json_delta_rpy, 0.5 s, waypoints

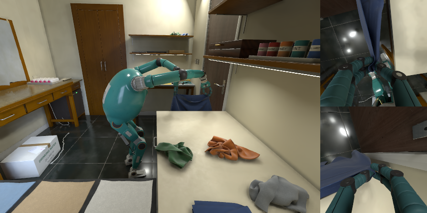R 768 -225 944, 44 -6 -90, 79 -45 42, 0, tips 0 -6 146, 12 1 146, -12 4 146. L 448 -113 945, -1 2 -100, -54 -84 -1, 0, tips 0 5 146, 12 -9 146, -12 -7 148. Base. Camera -173 -1388 1347, 32 88 -36, 94 -34 1

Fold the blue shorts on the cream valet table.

{"right": {"position": {"x": -2.8, "y": -0.3, "z": 4.6}, "rotation": {"roll": 0.2, "pitch": -0.6, "yaw": -0.4}, "thumb": {"thumb_x": 0.0, "thumb_y": 31.0, "thumb_z": -20.3}, "index": {"index_x": 0.0, "index_y": -20.8, "index_z": -13.1}, "middle": {"middle_x": 0.0, "middle_y": -21.3, "middle_z": -12.7}}, "left": {"position": {"x": -6.9, "y": 0.1, "z": 2.1}, "rotation": {"roll": 0.1, "pitch": 0.1, "yaw": -0.3}, "thumb": {"thumb_x": 0.0, "thumb_y": -29.4, "thumb_z": -19.6}, "index": {"index_x": 0.0, "index_y": 22.0, "index_z": -10.5}, "middle": {"middle_x": 0.0, "middle_y": 25.8, "middle_z": -14.0}}, "base": {"forward": -34.3, "left": -4.7, "turn_left": 0.0}}
